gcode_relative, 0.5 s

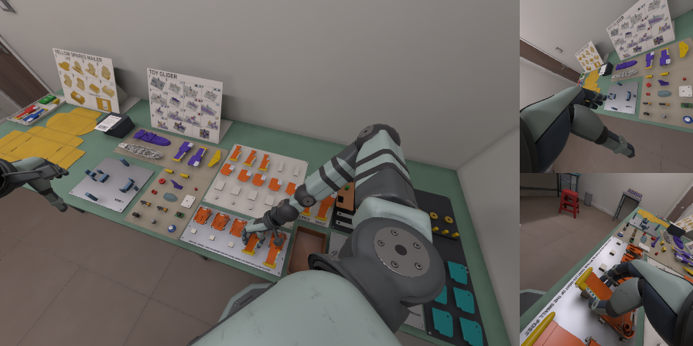R 297 -119 45, -31 31 -90, 77 63 -6, 32, tips 13 16 104, 20 61 105, 5 61 105, -9 36 47. L 520 213 389, 0 0 -100, -100 0 0, 81, tips 13 10 103, 18 -89 104, 3 -89 105, -11 -90 102. Base. Head -31 54. Camera 117 -38 747, 50 -30 -81, -52 -85 0

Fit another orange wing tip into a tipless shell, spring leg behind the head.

T1 G91 G1 X-3.4 Y2.3 Z-13.5 A-7.1 B-10.7 C-0.4 S17.0
T2 G91 G1 X0.3 Y0.1 Z-0.1
